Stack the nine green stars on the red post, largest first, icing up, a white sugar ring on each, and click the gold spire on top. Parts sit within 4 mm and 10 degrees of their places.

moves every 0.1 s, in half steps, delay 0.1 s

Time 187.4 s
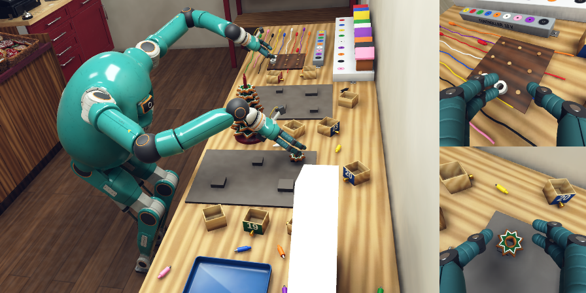C534 R531697529573568503519484403055t500463645i512536646m488536647e417675515 L530696723569565533525522406039t500529645i512473646m488472647e438651756

L511514536500498500500
L507508520
L502504508
hold
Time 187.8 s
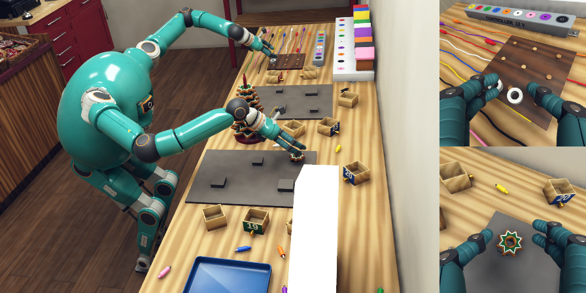C534 R531697529573568503519484403055t500463645i512536646m488536647e417675515 L533700731568565534526522406039t500529645i512473646m488472647e436651758

hold
hold
L500504498
L500512498
L500520500
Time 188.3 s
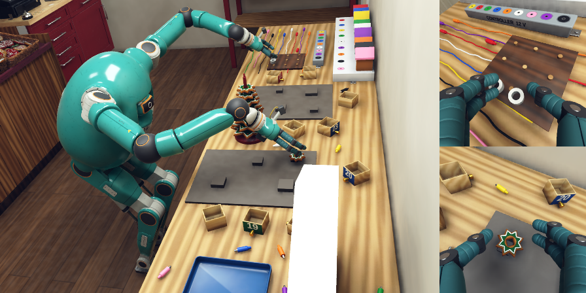C534 R531697529573568503519484403055t500463645i512536646m488536647e417675515 L533700731568565534526522406039t500529645i512473646m488472647e436651758

L500526500502502498500e502498498
L500526500
L500522498500500500500
L500518500
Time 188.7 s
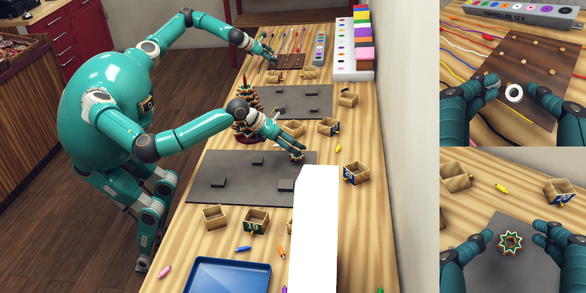C534 R531697529573568503519484403055t500463645i512536646m488536647e417675515 L533705731569564534526522406039t500529645i512473646m488472647e436651757

L500512500
L500506500
hold
hold
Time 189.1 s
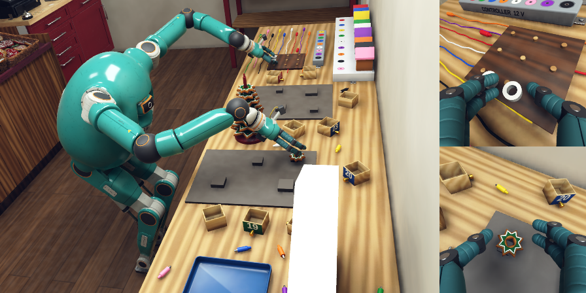C534 R531697529573568503519484403055t500463645i512536646m488536647e417675515 L533708731569564534526522406039t500528645i512473646m488472647e437652757

Lt500496500i500505500m500505500
hold
Lt500496500i500505500m500505500
Lt500496500i500505500m500505500
Lt500496500i500504500m500504500
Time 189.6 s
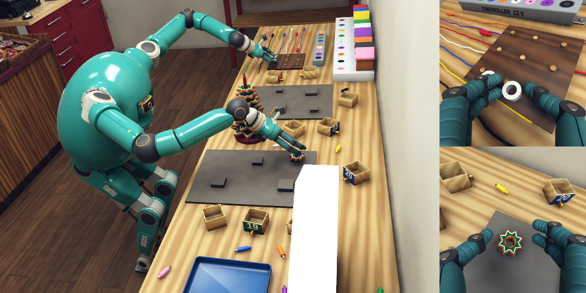C534 R531697529573568503519484403055t500463645i512536646m488536647e417675515 L533708731569564534526522406030t500524645i512477646m488477647e437652757

Lt500501500i500501500m500501500
Lt500495499i500504499m500505499
Lt500489496i500509497m500509497
Lt500482493i500514495m500514495
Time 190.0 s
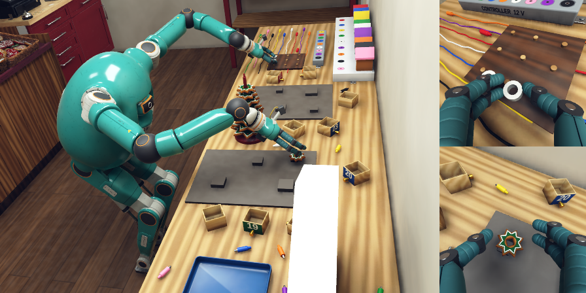C534 R531697529573568503519484403055t500463645i512536646m488536647e417675515 L533708731569564534526522406022t500521645i512481646m488481646e437652757

Lt500489496i500508497m500511496
L500496500t500492498i500503500
L500492500t500495499i500498501m500511497
L500484500t500497500i500497502m500509498
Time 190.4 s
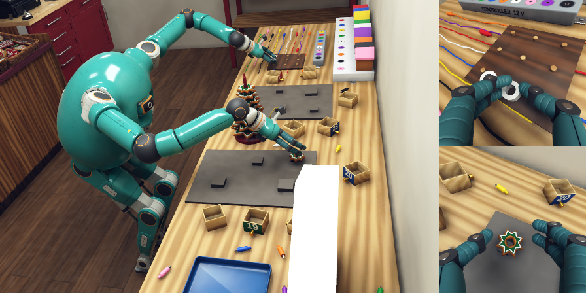C534 R531697529573568503519484403055t500463645i512536646m488536647e417675515 L533708731569564534526522406014t500516644i512491643m488480647e437652757

L500476500t500498500i500496502m500508498
L498468492500502500500t500499500i500496502m500506498
L493462478500506500500t500500499i500496501m500505499
L489460458500510500500t500501500i500496501m500504499
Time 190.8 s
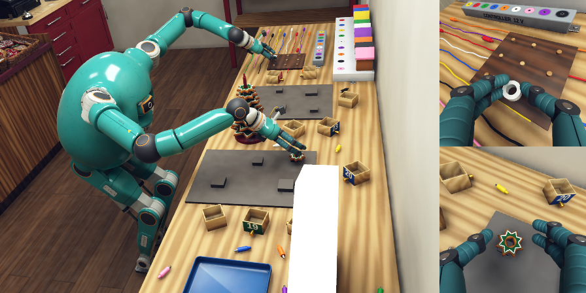C534 R531697529573568503519483403055t500463645i512536646m488536647e417675515 L533702730569564533525522406018t500519645i512487645m488481647e436651757

L484460438500514500500m500503499
L482462423500518500500m500503499
L479462413500520500500t500498500
L477464409500520500500t500497499m500504499
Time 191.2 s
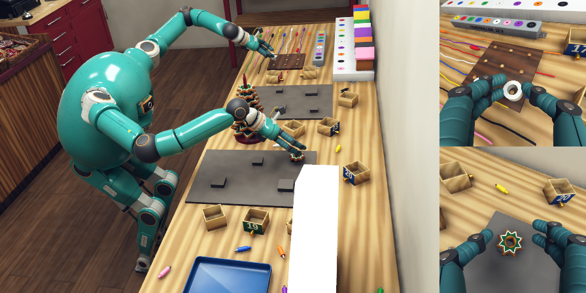C534 R531697529573568503519483403055t500463645i512536646m488536647e417675515 L529693715573564525513522403021t500521645i512484646m488482647e437650757

L477464409500522500500t500496499i500501500
L477464409500522500500t500497499
L477462409500522500500e529494475
L477462409500522500500t500498500i500499500m500503499e531490471
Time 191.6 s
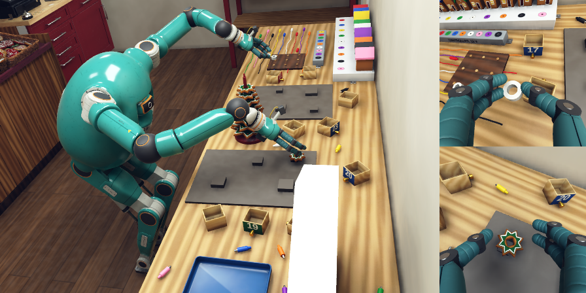C534 R531697529573568503519483403055t500463645i512536646m488536647e417675515 L524685694576564513497522403020t500520645i512484646m488481647e442650753

L477464409500522502500t500499500
L477464409500522502500m500502499
L477462409498522500500t500499500
L477462409498520500500m500502500
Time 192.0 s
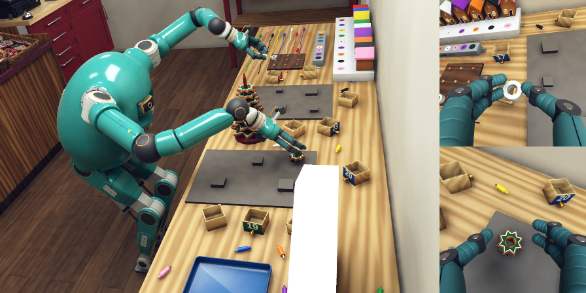C534 R531697529573568503519483403055t500463645i512536646m488536647e417675515 L518676674577564500481522404021t500520645i512483646m488481647e450649745

L477464409500520500500
L477464409500522500500t500499500e534486447
L479462409500522500500i500499500e532482443
L477462409500522500500e530482441
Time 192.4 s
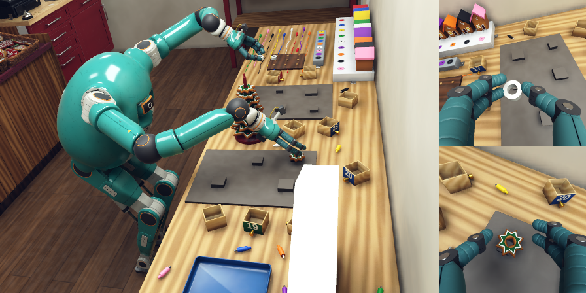C534 R531697529573568503519483403055t500463645i512536646m488536647e417675515 L513668653575564487466522409021t500521646i512483646m488481647e458647734

L477462409498522500500
L477464409500522500500t500499499
L477462407500522500500m500501499
L477462409500522500500
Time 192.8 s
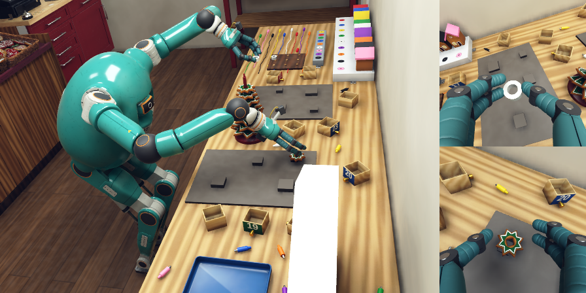C534 R531697529573568503519483403055t500463645i512536646m488536647e417675515 L508660632572564475451522416022t500521646i512482646m488481647e465643720

L477462409498522500500m500502499
L479464409498522500500t500496499i500502500m500504499
L479464409500522500500t500494498i500504499m500506498
L477464409500522498500t500494498
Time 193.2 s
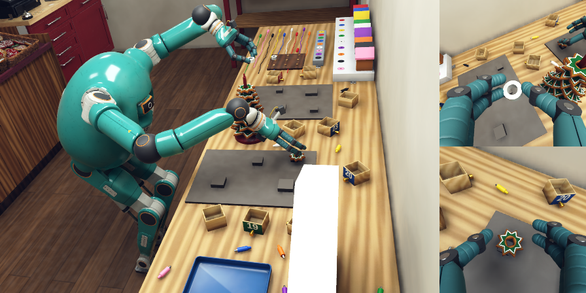C534 R531697529573568503519483403055t500463645i512536646m488536647e417675515 L503652612567565463438522425021t500520645i512483646m488481647e468640705

L477466411500520498500t500496499m500505499
L479470417500516500500t500497499i500500501
L482476421498512500500t500498500m500504499
L482486429t500499500i500498500m500504499
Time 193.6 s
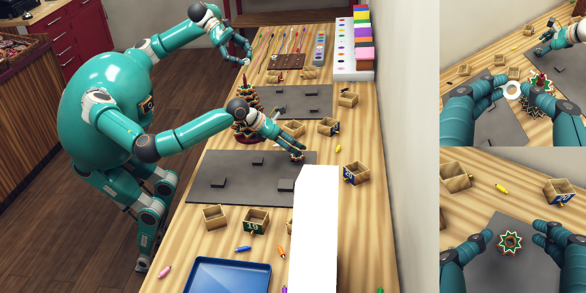C534 R531697529573568503519483403055t500463645i512536646m488536647e417675515 L498644592561565455428522434019t500519645i512485646m488481647e468636689

L484496440i500498500m500503499
L491504458t500499500
L495510476500502500500t500499500
L498512488t500500499m500502500
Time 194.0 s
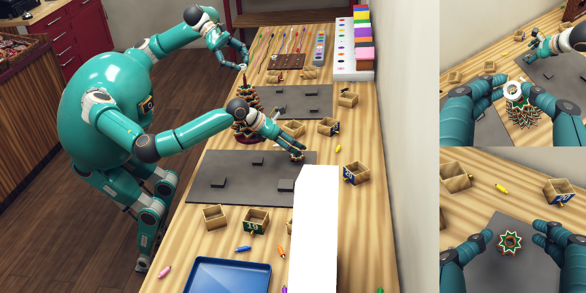C534 R531697529573568503519484403055t500463645i512536646m488536647e417675515 L495644580561564453427522435020t500520645i512484646m488481647e467634677

L498512496i500499501
hold
L500502500t500498500m500503499
Lt500496500i500502499m500504499
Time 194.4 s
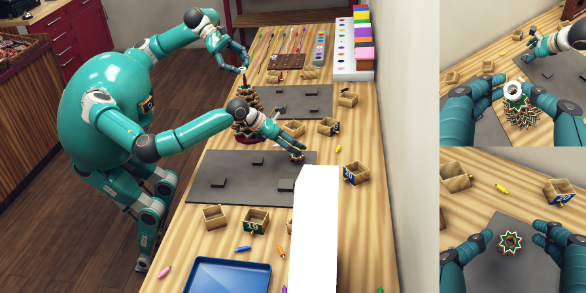C534 R531697529573568503519484403055t500463645i512536646m488536647e417675515 L495646579560564453426522436022t500521645i512483647m488481647e467635676

hold
hold
R500504500 L502502500t500499500i500499500m500503499
R500510500 L504504502i500499500
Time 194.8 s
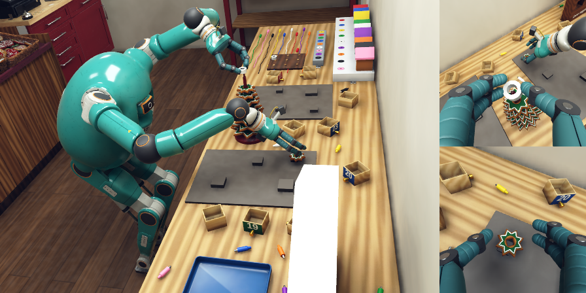C534 R531697529573568503519484403055t500463645i512536646m488536647e417675515 L495646579560564453426522436020t500519645i512484646m488481647e467635676

R500516500 L504510502
R500522500 L504514502
R500524500 L504518502m500502499
R502524500 L502522500t500499499
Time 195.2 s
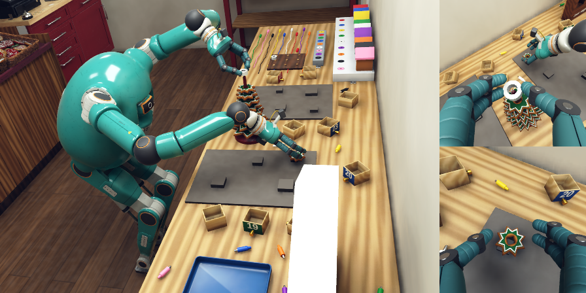C534 R531701529573568503519484403055t500463645i512536646m488536647e417677515 L496648580560564453426522436021t500520646i512483646m488481647e467636677

R502522500 L500532500
R500518500 L500538500
R498514500 L500538500t500499500
R500508500 L500532500t500498500m500503499
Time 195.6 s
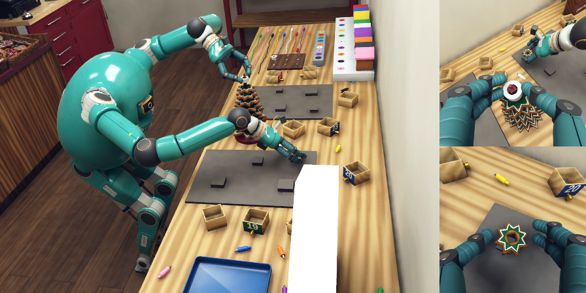C534 R531705529573568503519484403055t500463645i512536646m488536647e416679515 L496656580560564453426522436021t500520645i512483646m488481647e469639678

R500504498 L500524500
L500512500
L500504500500498500500
hold
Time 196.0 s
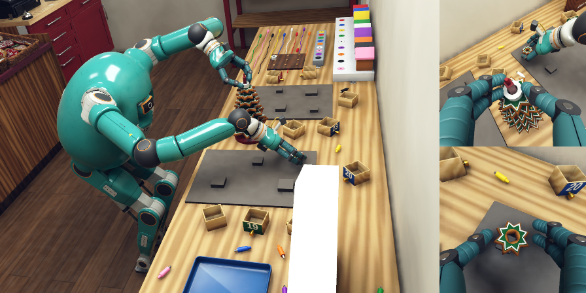C534 R531706529573568503519484403055t500463645i512536646m488536647e416679515 L496660579560564453427522436021t500520646i512483646m488481647e470642678

Lm500502500
Lt500499500
Rt500504500i500496500m500496500
Rt500512500i500489500m500489500 L500500500t500499500m500501500
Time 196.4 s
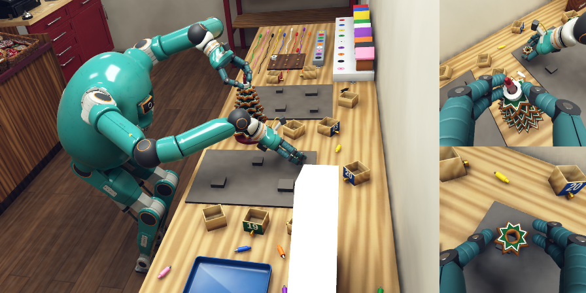C534 R531706528573568503519484403055t500463645i512536646m488536647e416679515 L496660580561564453427522435021t500520646i512483646m488481647e470642678

Rt500505500i500496500m500496500 L500502500t500501500i500499500m500499500
Ri500498500m500498500 Lt500502500i500497500m500498500
Rt500502500i500498500m500498500 Lt500504500i500496500m500497499
Rt500509498i500493499m500492498 Lt500505500i500495500m500495499
